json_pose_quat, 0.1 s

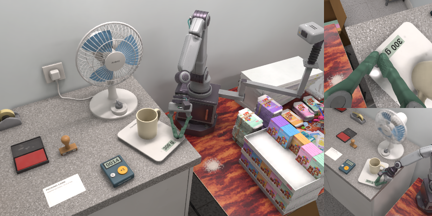R 439 -9 36, 62 11 -77, 17 -99 0, 0. Camera 1225 142 845, -74 -20 -65, -27 96 1
{"arm": {"position": [0.439, -0.009, 0.036], "rotation": [0.028, -0.938, -0.080, -0.335], "gripper": 0.000}}

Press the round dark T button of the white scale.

{"arm": {"position": [0.457, -0.006, 0.061], "rotation": [0.026, -0.937, -0.072, -0.340]}}
